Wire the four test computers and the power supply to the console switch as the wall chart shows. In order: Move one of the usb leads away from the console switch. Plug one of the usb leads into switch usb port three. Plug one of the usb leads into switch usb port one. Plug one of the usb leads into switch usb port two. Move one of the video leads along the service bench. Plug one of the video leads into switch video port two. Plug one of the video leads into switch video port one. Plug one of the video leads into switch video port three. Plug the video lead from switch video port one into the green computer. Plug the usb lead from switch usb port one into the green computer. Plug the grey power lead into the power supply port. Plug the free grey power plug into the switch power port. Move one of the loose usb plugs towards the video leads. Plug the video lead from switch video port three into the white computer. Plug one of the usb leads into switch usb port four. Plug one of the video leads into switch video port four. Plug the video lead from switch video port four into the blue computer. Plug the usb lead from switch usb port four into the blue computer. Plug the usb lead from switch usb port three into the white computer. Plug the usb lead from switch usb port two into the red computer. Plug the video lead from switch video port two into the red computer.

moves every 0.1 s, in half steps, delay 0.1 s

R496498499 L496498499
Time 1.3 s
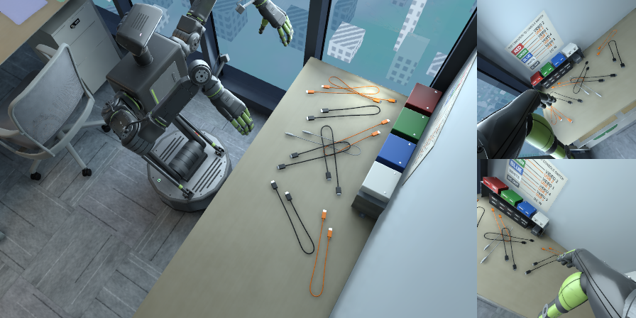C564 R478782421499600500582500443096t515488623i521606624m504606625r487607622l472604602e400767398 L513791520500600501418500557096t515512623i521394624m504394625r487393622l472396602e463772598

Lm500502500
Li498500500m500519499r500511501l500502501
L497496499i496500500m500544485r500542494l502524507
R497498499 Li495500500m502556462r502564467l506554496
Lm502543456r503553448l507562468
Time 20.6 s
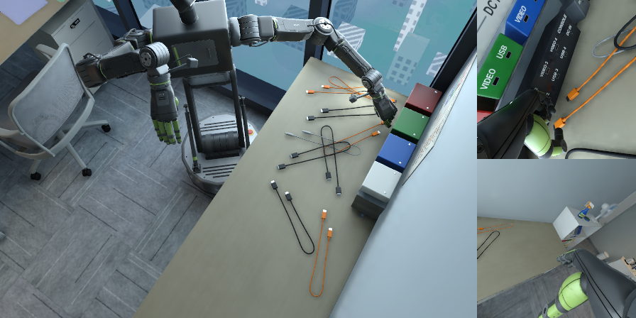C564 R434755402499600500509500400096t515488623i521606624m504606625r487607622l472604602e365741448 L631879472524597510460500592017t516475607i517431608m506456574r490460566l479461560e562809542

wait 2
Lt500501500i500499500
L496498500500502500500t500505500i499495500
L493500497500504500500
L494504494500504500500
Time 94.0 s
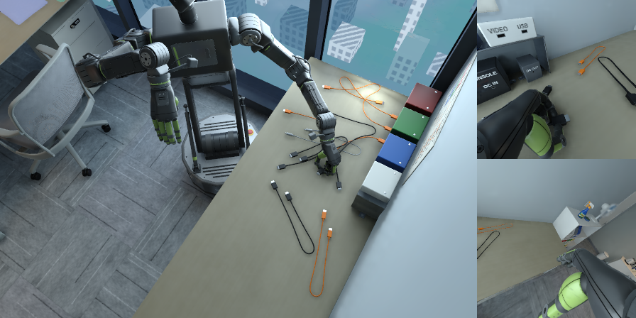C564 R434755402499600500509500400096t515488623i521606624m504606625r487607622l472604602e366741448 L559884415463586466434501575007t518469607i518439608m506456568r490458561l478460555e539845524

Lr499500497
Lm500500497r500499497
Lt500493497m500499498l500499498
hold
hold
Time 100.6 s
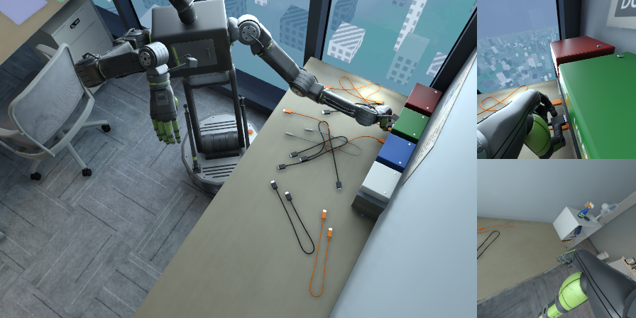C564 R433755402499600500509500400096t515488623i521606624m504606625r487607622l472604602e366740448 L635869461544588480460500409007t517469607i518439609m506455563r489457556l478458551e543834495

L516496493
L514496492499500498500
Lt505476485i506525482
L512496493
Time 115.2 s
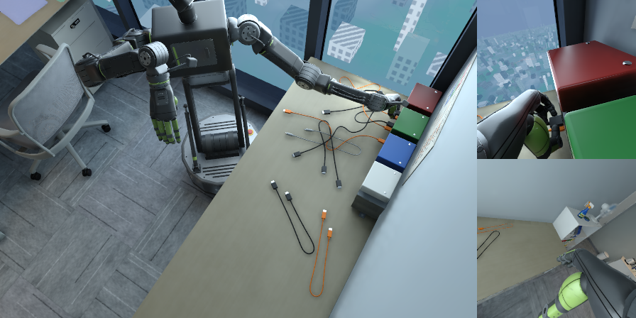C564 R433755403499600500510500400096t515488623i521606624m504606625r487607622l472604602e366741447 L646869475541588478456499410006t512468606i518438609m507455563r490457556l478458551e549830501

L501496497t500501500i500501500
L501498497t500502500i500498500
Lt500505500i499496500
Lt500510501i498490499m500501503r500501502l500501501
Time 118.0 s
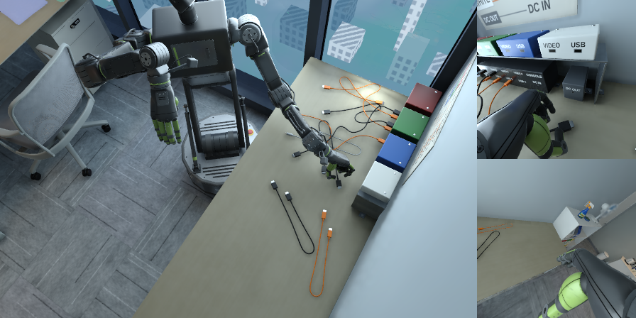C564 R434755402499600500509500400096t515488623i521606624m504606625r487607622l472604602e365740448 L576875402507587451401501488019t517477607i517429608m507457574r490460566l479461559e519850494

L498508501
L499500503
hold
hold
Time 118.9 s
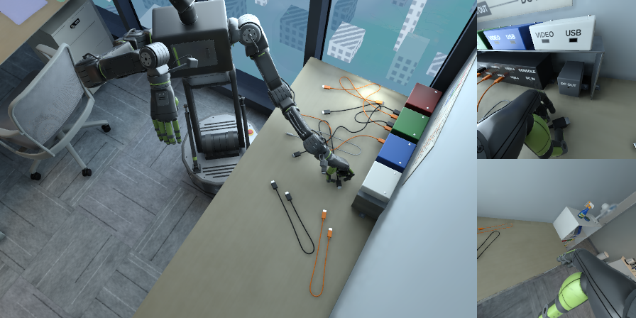C564 R434755402499600500509500400096t515488623i521606624m504606625r487607622l472604602e365740448 L577880400504587450400500491019t517477607i517429608m507457574r490460566l479461559e519850494

L497516502
L497514502
L498508501
hold
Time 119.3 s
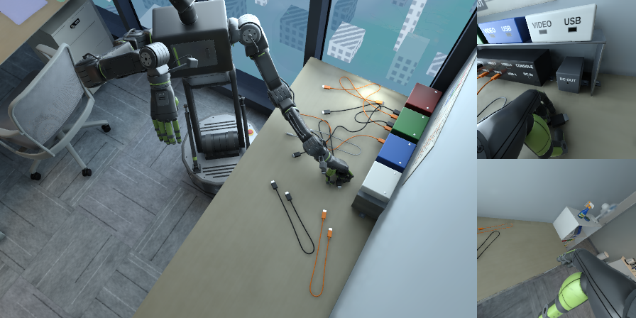C564 R434755402499600500509500400096t515488623i521606624m504606625r487607622l472604602e365740448 L576884400504586450400500492019t517477607i517429608m507457574r490460566l479461559e519850494

L499502503
Lt500501500
hold
L499502503502500499500t501495500i501505500
L498498501502502499500t501495500
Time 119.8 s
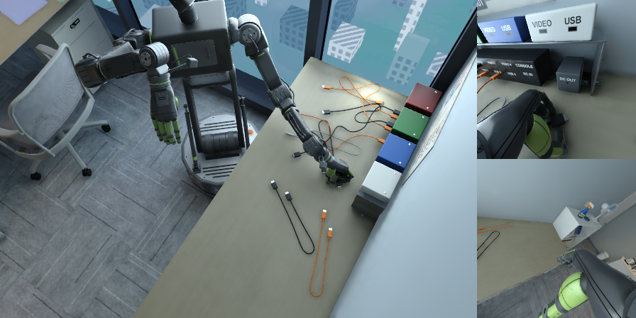C564 R433755402499600500509500400096t515488623i521606624m504606625r487607622l472604602e365740448 L577884400504586450400500492019t517477606i517430607m507457574r490460566l479461559e519850494

L497494502
L498492501i500505500
L498494501500500500500t499499500i500505500
Lt499498500
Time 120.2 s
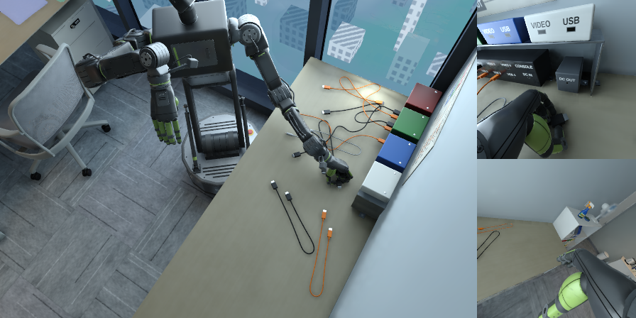C564 R434755402499600500509500400096t515488623i521606624m504606625r487607622l472604602e365740448 L576883400504587451400500493012t518472606i518435607m507457574r490460566l479461559e519850494

Lt500497500i501505500
Lt500496500i500505500
Lt500499499i500501499
Lt500497498i500503497m500500498r500499498l500499498
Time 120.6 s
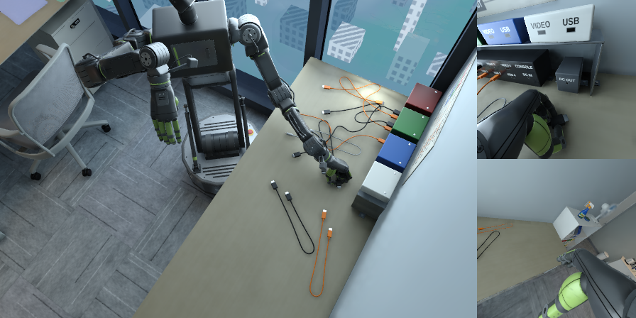C564 R434755402499600500509500400096t515488623i521606624m504606625r487607622l472604602e365740448 L576883400504587451400500493008t517471607i518439608m507457574r490460566l479461559e519850494

Lt501495497i501505496m500500497r500500497l501500497
Lm500500497
Lt500495498i501507497m500500497r500500497l501500497
L499492503t500494497i502509496m500500497r500500497
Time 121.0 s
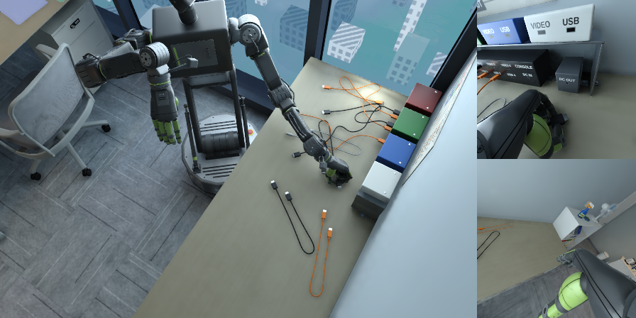C564 R434755402499600500509500400096t515488623i521606624m504606625r487607622l472604602e365740448 L576883400504587451400500493007t518469606i518438608m507456571r490460563l479461557e519850494

L498478501t501488495i503515493m500500497l500500498
L499460505500498500500t501483491i504518489m500500497r500500497l500500498
L498442524500492500500i503518489m500500497l500500498
L498430548500484500500t501482490i503519488m500500497r500499497l500499498e503506517
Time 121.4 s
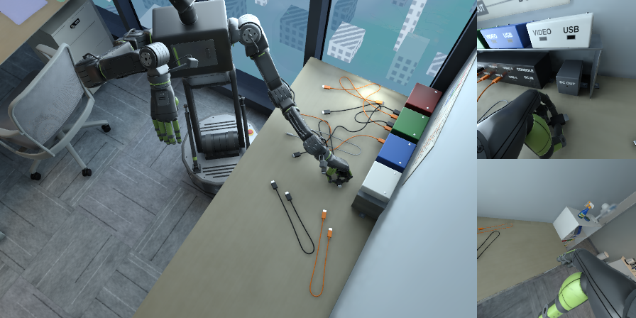C564 R434755402499600500509500400096t515488623i521606624m504606625r487607622l472604602e365740448 L576879400504587451400500492007t518469607i519439608m507456568r490460560l479461554e519850494

L496426572500476500500m500500497l500499498
L496430591502470499500m500499498
L498434602502464499500m500499498r499499499l500499499
L503438607500460500500
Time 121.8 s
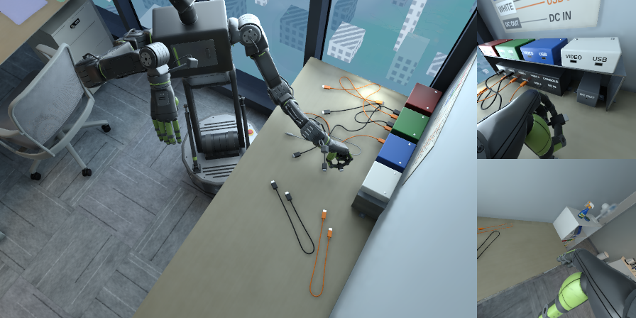C564 R434755402499600500509500400096t515488623i521606624m504606625r487607622l472604602e365740448 L576865415512587452403500476007t518469607i518439608m507456564r491459557l479460552e518853499

L520452609500456500500e502506522
L541470608502452499500r500499499l500499499
L564492599502450499500
L581514589502450499500
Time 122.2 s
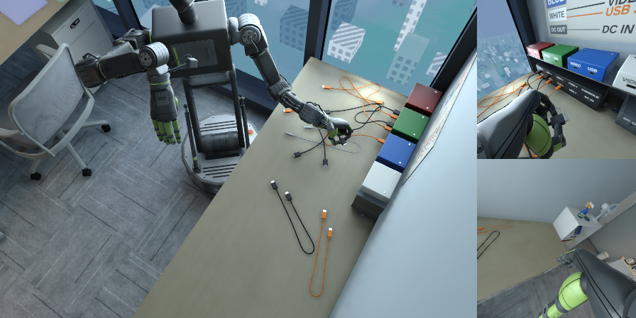C564 R433755402499600500509500400096t515488623i521606624m504606625r487607622l472604602e365740448 L582855438526587457415500447007t518469607i518439608m507455563r490459557l478459551e518854505

L591530571502454499500
L595536555502460499500e535482488
L584536532499470498500e536478483
L569530515499478498500e532476479
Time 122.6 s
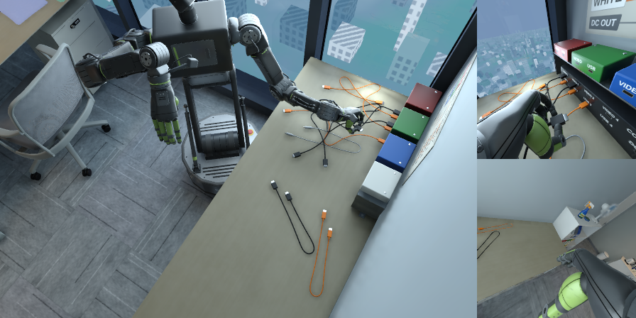C564 R434755402499600500509500400096t515488623i521606624m504606625r487607622l472604602e365740448 L601861453538587469437500422007t518469607i518439608m507455563r490458556l478458551e523852504

L544518504
L522508498502496499500
L508502498
L502498499
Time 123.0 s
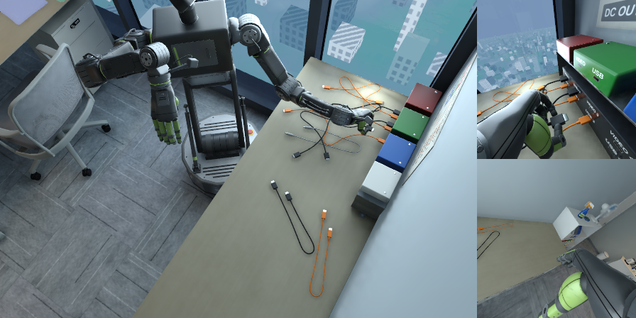C564 R434755402499600500509500400096t515488623i521606624m504606625r487607622l472604602e365740448 L612866455542587473445500416007t518469607i518439608m507455563r490458556l478458551e528848501

L500498500
hold
hold
hold
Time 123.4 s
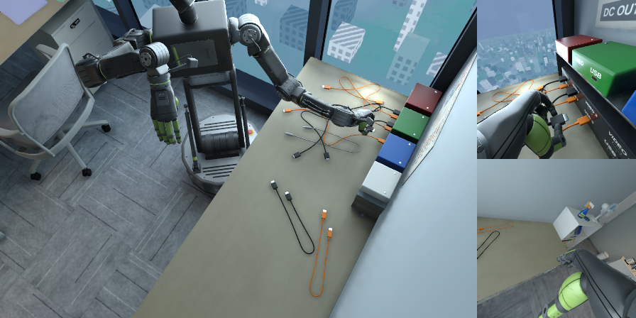C564 R434755402499600500509500400096t515488623i521606624m504606625r487607622l472604602e365740448 L613867455542587473446500416007t518469607i518439608m507455563r490458556l478458551e528848500

hold
L512502493499498503500
L526506482501496506500
L533508478504496507500
L534506480503496505500
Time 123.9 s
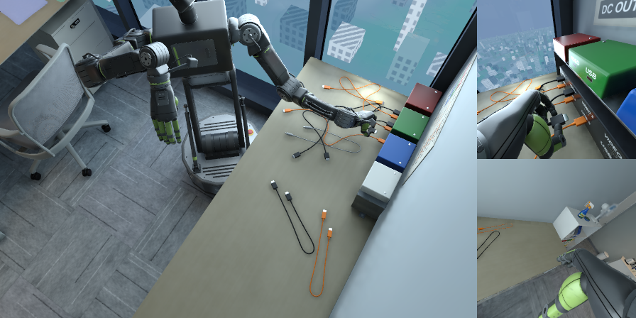C564 R433755402499600500509500400096t515488623i521606624m504606625r487607622l472604602e365740448 L616868452540588474447499415007t518469607i518439608m507455563r490458556l478458551e530845497

L528502484
L519496489
L512494493500500500500
L507494496
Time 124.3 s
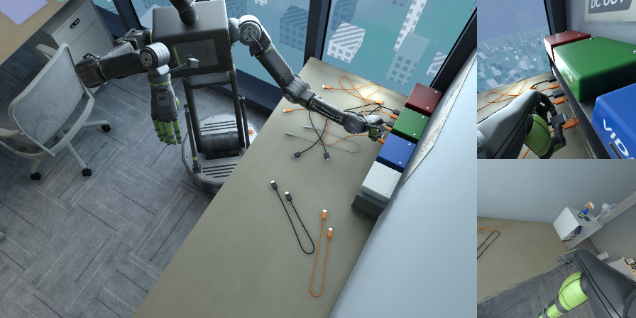C564 R434755402499600500509500400096t515488623i521606624m504606625r487607622l472604602e365740448 L623869448538589476448499414007t518469607i518439608m507455563r490458556l478458551e535839491

L503496498
L502498499
hold
hold
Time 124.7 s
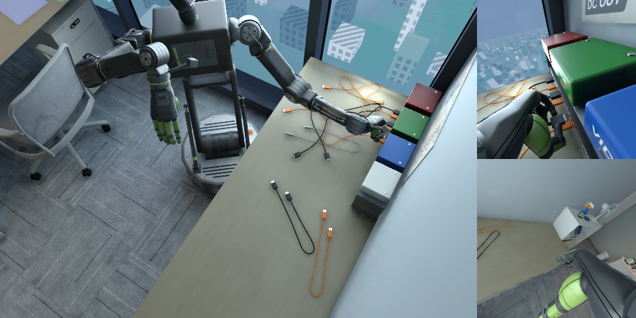C564 R434755402499600500509500400096t515488623i521606624m504606625r487607622l472604602e365740448 L624869447538589477449500414007t518469607i518439608m507455563r490458556l478458551e536837490

hold
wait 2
L500498500
L502498499
L503496498
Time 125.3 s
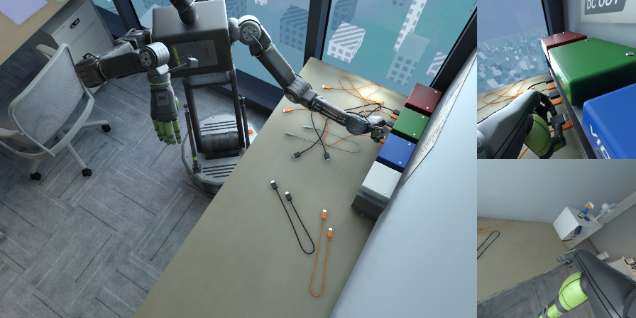C564 R434755402499600500509500400096t515488623i521606624m504606625r487607622l472604602e365740448 L625869447538589476448500414007t518469607i518439608m507455563r490458556l478458551e536837489

L503494498
hold
L503496501
hold
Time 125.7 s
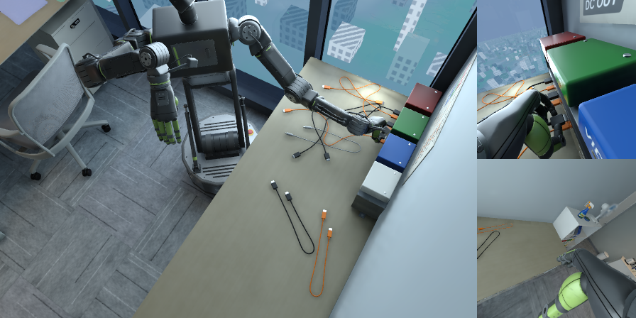C564 R433755402499600500509500400096t515488623i521606624m504606625r487607622l472604602e365740448 L625869447538589477449500414007t517469607i518439608m507455563r490458556l478458551e537836489

hold
hold
L500496500498498501500t503478487i505523484r500499500
L501496497498496501500t503477486i505524483
L504496495500496500500
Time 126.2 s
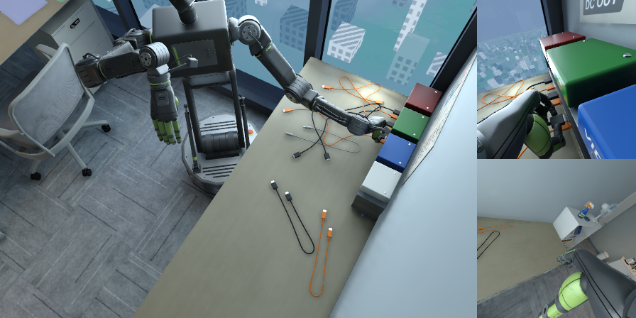C564 R434755402499600500509500400096t515488623i521606624m504606625r487607622l472604602e365740448 L625869447538589477449499414007t517469607i518439608m507455563r490458556l478458551e537835488

L506496494500496500500
L508494493499496498500
L511494491499494498500
L514496489
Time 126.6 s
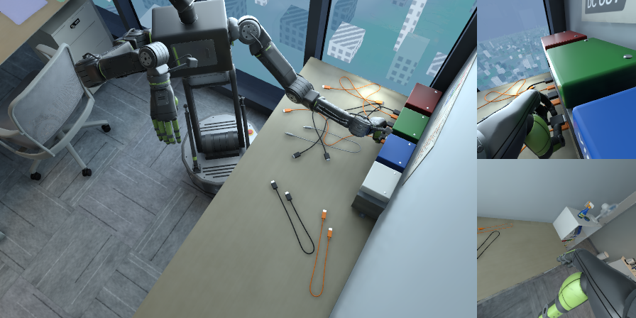C564 R433755402499600500510500400096t515488623i521606624m504606625r487607622l472604602e365740448 L626869446539590478452499412007t516469607i518438609m507455563r490457556l478458551e538833486

L514496489
L513496490
L512496493
L512496493
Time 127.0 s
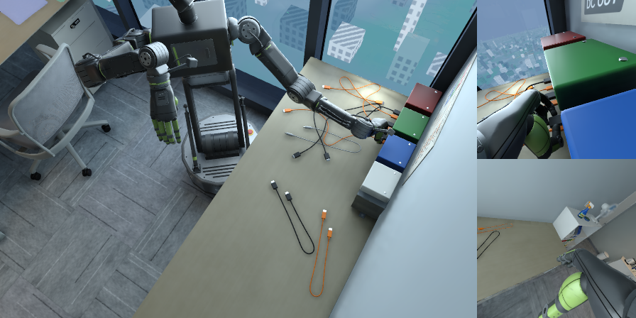C564 R433755402499600500510500400096t515488623i521606624m504606625r487607622l472604602e366740447 L628869445539590479454499411006t514468606i518438609m507455563r490457556l478458551e540830484

hold
hold
hold
L507496496t504488494i503514493
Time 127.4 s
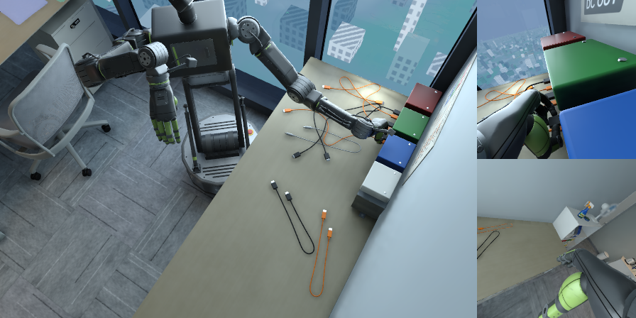C564 R433755402500600500510500400096t515488623i521606624m504606625r487607622l472604602e366740447 L628869445539590479454499411006t513468606i518438609m507455563r490457556l478458551e540829483

L502496499t501500500i500501500
Lt500502500i499498500
Lt500505500i499496500
Lt500510501i499490499m500501503r500501502l500501501
